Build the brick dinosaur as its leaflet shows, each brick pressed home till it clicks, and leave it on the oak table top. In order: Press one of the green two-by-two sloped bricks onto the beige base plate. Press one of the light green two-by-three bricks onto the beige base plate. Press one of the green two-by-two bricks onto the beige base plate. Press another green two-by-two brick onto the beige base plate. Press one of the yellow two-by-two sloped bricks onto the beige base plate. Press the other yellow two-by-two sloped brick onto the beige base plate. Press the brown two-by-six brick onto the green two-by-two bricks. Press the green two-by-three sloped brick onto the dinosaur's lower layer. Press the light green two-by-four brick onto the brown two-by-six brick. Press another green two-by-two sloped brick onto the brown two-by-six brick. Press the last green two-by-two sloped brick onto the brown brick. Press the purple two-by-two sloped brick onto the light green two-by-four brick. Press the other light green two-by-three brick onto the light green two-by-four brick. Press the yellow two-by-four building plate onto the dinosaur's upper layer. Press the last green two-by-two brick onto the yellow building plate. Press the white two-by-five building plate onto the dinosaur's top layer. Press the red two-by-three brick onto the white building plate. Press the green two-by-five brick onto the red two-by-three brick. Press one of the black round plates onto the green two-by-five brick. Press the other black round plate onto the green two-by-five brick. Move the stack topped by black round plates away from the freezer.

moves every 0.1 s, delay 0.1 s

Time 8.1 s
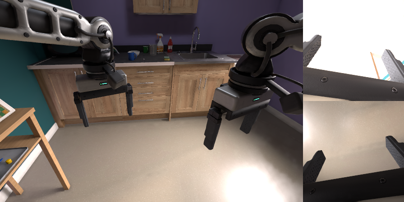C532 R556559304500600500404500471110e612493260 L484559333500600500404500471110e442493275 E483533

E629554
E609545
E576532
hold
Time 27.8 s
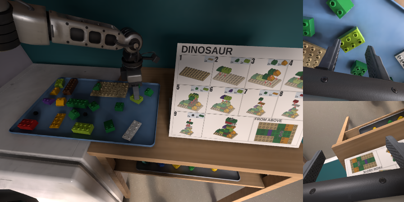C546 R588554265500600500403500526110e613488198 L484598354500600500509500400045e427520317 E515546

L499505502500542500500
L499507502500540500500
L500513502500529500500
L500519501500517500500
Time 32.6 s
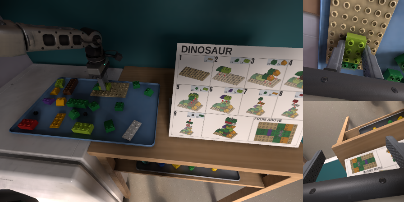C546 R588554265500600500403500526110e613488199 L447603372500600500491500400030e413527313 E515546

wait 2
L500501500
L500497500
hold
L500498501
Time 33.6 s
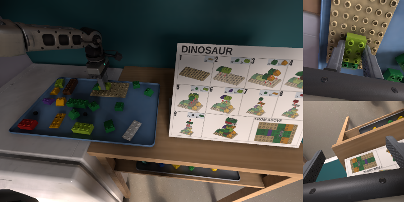C546 R588553265500600500403500526110e613488198 L447604372499600500491500400030e413527312 E515546

L500514500
L500516500
L500515500
L500514500
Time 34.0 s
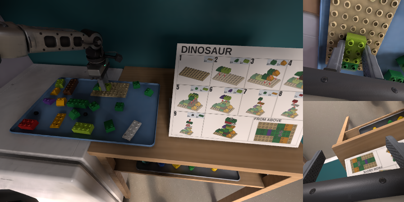C546 R588554265500600500403500526110e613488199 L447605373500600500492500400030e414528313 E515546

L500508500
L500503500
L500502500
L500501500
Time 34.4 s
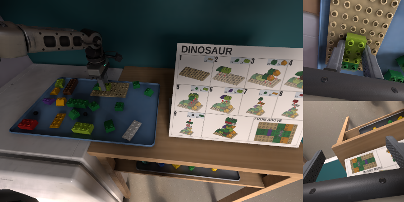C546 R588554265500600500403500526110e613488198 L447604372500600500492500400030e413528312 E515546

hold
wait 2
L500501500500500500511
L500499500
L500491500e500493500
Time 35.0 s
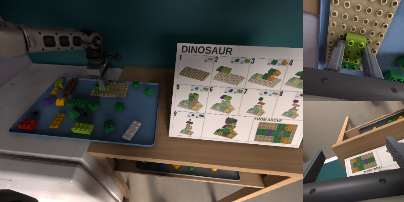C546 R588553265500600500403500526110e613488198 L447605372500600500491500400041e413528312 E515546

L502481498500500500504e498487498
L510477486
L518478473
L527481462500499500500
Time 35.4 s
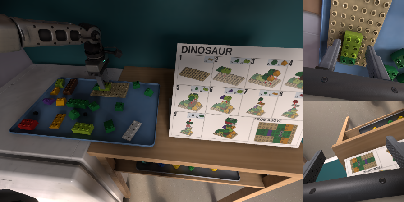C546 R588554265500600500403500526110e613488198 L450597368500600500491500400045e410522310 E515546

L532485456
L533489453
L531492456499499500500
L523503468
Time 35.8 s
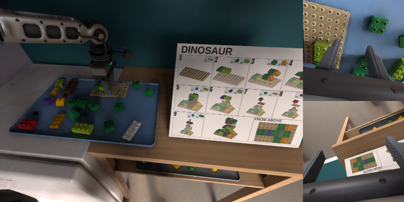C546 R588554265500600500403500526110e613488198 L461592352500600501492501400045e407518308 E515546

L514514483
L505515493
L501509498500500500500
hold
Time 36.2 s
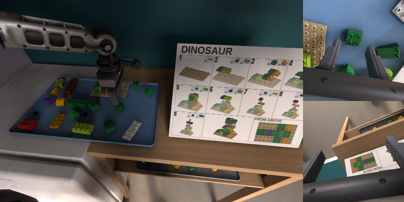C546 R588554265500600500403500526110e613488198 L468595343500600500493500400045e408519309 E515546

hold
hold
L500510500e502499501
L499520500
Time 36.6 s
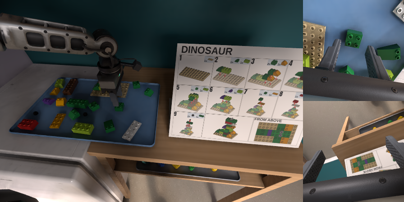C546 R588554265500600500403500526110e613488198 L468596343500600500493500400045e409519309 E515546

L499523500
L500521500
L500515500
L500508500
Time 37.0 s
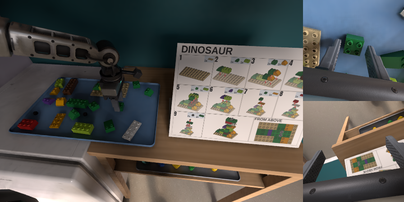C546 R588553265500600500403500526110e613488198 L468604343499600500493500400045e410521310 E515546

hold
hold
L500500500500500500460
L500500500500500500460
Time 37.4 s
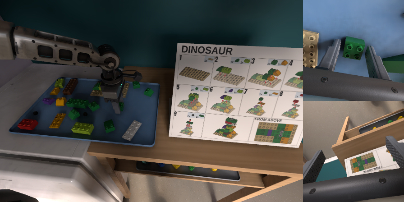C546 R588554265500600500403500526110e613488198 L468606343500600500493500400045e410522310 E515546

L500500500500499500469
hold
hold
hold
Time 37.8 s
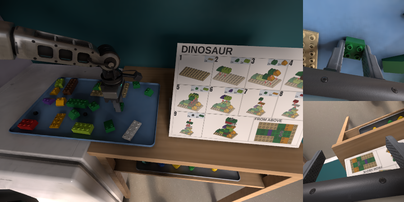C546 R588554265500600500403500526110e613488198 L468606343500600500494500400030e410522310 E515546

L500493500
L499485502
L492478514500501500500
L484475528
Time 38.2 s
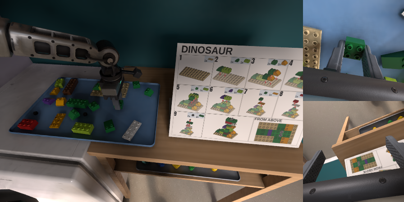C546 R588554265500600500403500526110e613488198 L467602344500600500494500400030e410521310 E515546

L478476539499501500500
L476481543500501500500
L481497533
L489511519
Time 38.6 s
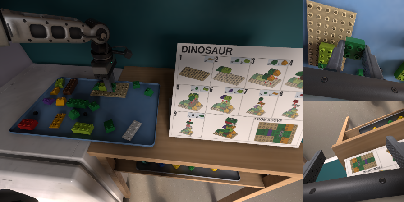C546 R588554265500600500403500526110e613488198 L458593360500600500492500400030e410520309 E515546

L495514508
L499508503
L500503500
hold
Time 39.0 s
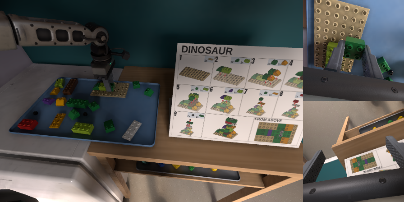C546 R588554265500600500403500526110e613488198 L456597363500600500492500400030e411522311 E515546

hold
hold
L500508500500501500500
L500514501
L500514501
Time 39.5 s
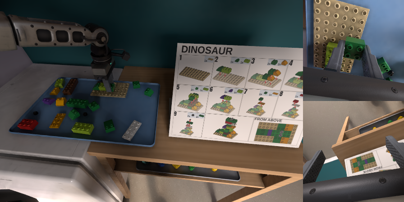C546 R588554265500600500403500526110e613488198 L456600363500600500491500400030e412524311 E515546

L500509501
L500507500
L499505500
L499506500
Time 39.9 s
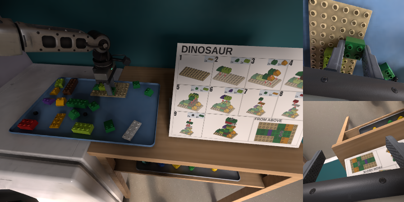C546 R588554265500600500403500526110e613488198 L456604363500600500491500400030e412525312 E515546

L499510500
L499513500
L499516500499500499500e502503501
hold
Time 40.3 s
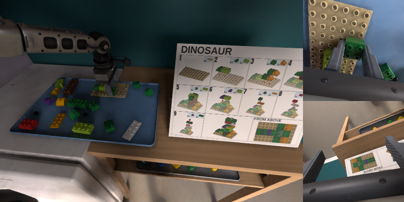C546 R588554265500600500403500526110e613488199 L456604364499600500491500400030e412525313 E515546

L499515500
L499511500
L499507500
L499506500
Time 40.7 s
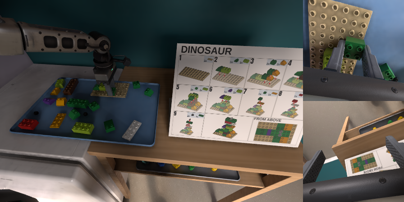C546 R588554265500600500403500526110e613488199 L456604364499600500492500400030e413524313 E515546

hold
hold
hold
L499501500
L499497500
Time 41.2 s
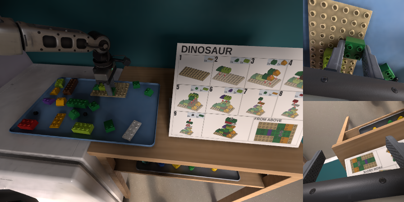C546 R588554265500600500403500526110e613488199 L456604364500600500491500400030e412524312 E515546

hold
L500498500
L500502501
L500505501
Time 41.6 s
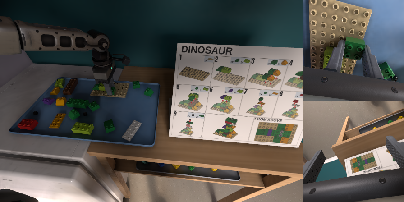C546 R588553265500600500403500526110e613488198 L456603364500600500491500400030e412524312 E515546

L500508500
L500509500
L500512500
L500512499
